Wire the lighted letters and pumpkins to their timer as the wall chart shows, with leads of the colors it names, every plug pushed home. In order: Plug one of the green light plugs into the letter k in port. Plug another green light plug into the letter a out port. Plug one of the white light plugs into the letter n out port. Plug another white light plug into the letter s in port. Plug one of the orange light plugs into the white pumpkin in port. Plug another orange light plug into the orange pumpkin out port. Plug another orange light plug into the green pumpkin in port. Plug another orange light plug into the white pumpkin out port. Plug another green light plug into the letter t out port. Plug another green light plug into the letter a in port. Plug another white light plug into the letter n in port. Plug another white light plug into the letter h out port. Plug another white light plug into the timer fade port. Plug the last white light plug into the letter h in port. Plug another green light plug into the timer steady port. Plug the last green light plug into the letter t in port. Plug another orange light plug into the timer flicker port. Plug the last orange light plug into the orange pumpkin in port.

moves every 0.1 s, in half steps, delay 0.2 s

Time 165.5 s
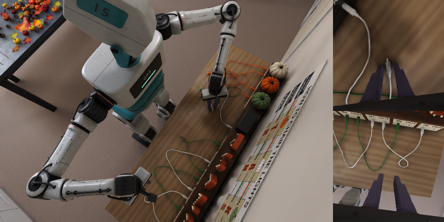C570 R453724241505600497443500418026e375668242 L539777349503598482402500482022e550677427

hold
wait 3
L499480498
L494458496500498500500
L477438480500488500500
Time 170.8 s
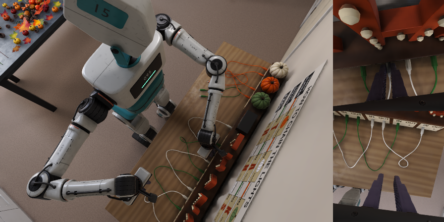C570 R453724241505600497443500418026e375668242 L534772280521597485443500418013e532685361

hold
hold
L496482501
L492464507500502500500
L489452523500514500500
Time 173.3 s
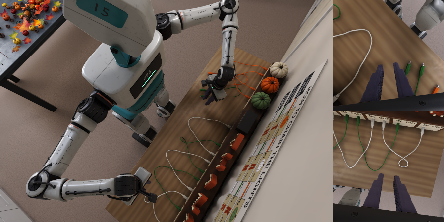C570 R453724241505600497443501418026e375667242 L528761355475597492472501596026e549676432

L498514532502530499500
L499506515502514499500
Le502490499
hold
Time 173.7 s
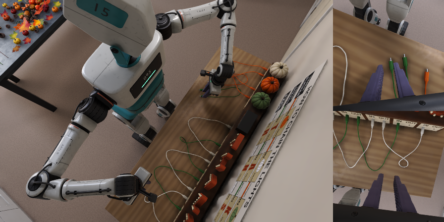C570 R453724241505600497443500418026e375667242 L527765367474597502510500599026e547678437

L502500499
L502502499
L501512502
L501524502
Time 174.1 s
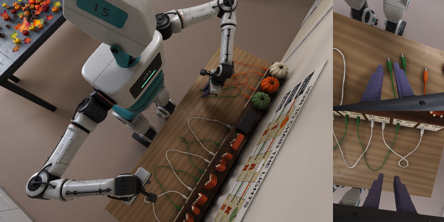C570 R453724241505600497443500418026e375667242 L527765367474597503510500599026e548677437

L501540502
L500552500
L501544502
L501530502
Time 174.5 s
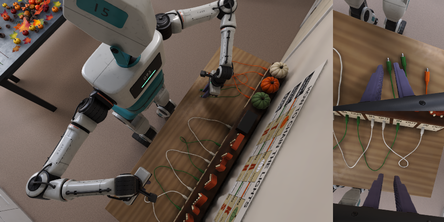C570 R453724241505600497443500418026e375667242 L527772367474596503510500599026e548681435

L500514500
hold
hold
L500500500
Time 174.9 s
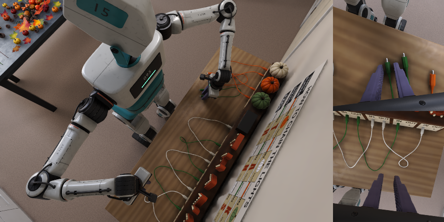C570 R453724241505600497443500418026e375667242 L527778368474596503510500599026e548682435

L500500500499500498474
hold
hold
hold
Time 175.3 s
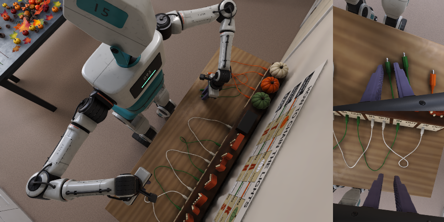C570 R453724241505600497443500418026e375667242 L527778368475597502510500599024e548682435

hold
hold
L500482500
L501462497501496502500
L506450492501478502500
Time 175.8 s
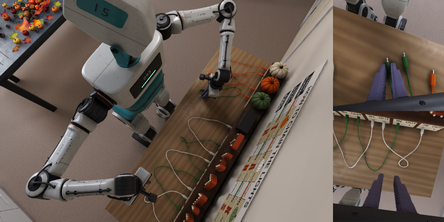C570 R453724241505600497443500418026e375667242 L527776368475597502510500599011e548682435

L512446485500460500500
L518448477500442500500e494478519
L521456474501430502500e492480520
L523466473500426500500e491486518
